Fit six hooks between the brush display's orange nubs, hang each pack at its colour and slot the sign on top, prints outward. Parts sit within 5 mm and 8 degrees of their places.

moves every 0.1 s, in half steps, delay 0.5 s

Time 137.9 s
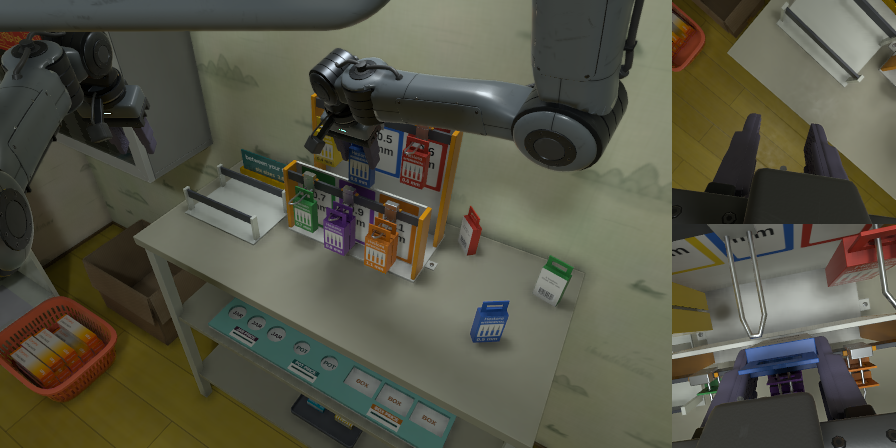C541 R510627448523592533583499445051e562562366 L408611435501594534600500496040e415565328

hold
R508500510
R513502522
R517504529
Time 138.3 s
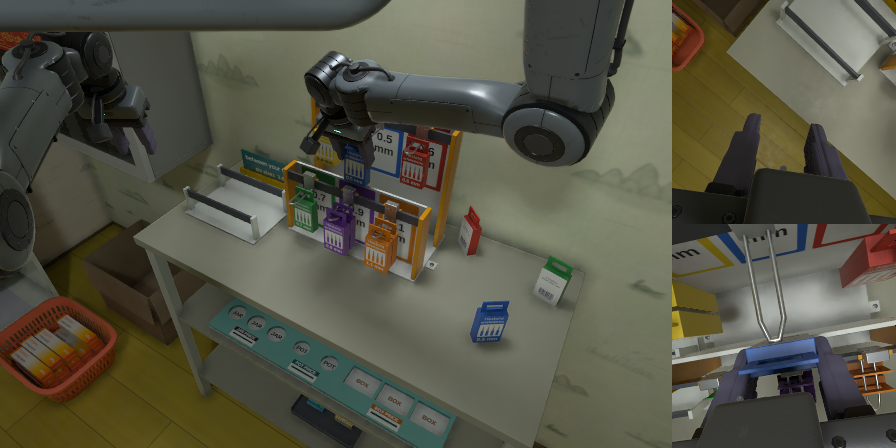C541 R509628450522591534583500445051e560562369 L408611435501594534600500496040e415565328

R521508530e496498509
R524506535
R525502539
R521500532
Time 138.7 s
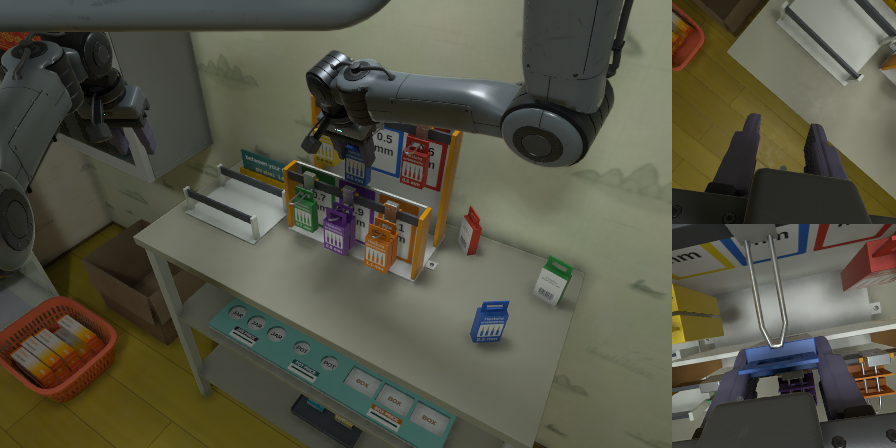C541 R510628452522591534583500445051e560562369 L408611435501594534600500496040e415565328

R516500525
R511502513
R503504505
hold
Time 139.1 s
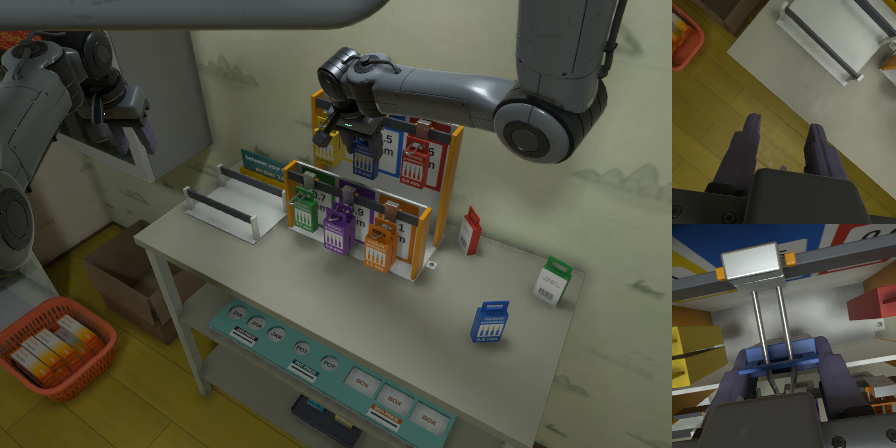C541 R515630459522591534583500445051e558562371 L408611435501594534600500496040e415565328

hold
hold
R500500500500500500517
hold
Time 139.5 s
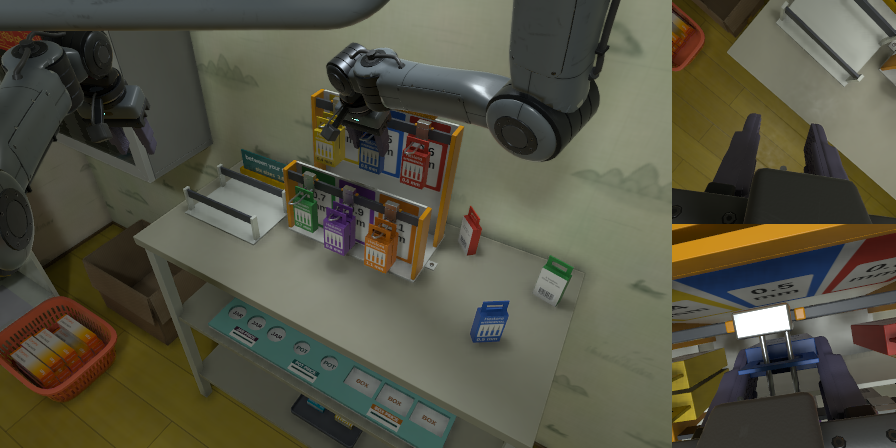C541 R518630464522591534583500445051e557562372 L408611435501594534600500496040e415565328

hold
hold
hold
hold
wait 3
